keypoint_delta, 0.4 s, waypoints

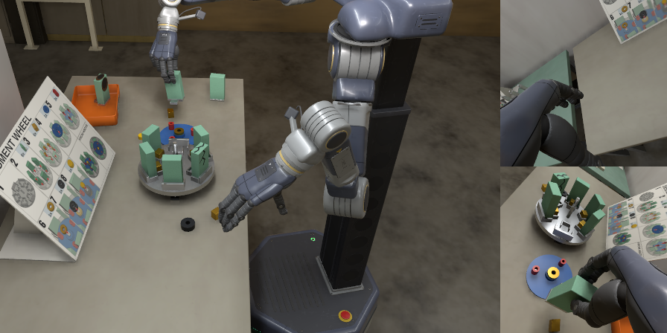R -212 816 1396, 8 100 -1, -20 0 -98, 19, tips 15 29 124, 24 63 125, 7 64 125, -10 42 56, -22 42 51. L 33 712 705, 0 100 0, 98 0 22, 96, tips 15 12 123, 21 -106 124, 4 -106 125, -13 -107 122, -28 -104 102. Base. Camera 987, 2 64 77, 100 -4 0

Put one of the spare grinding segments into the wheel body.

R512479354506499489519499516t503528489i498487495m499485494r500500500l500500500 L500500500500501499500501499 B500500500
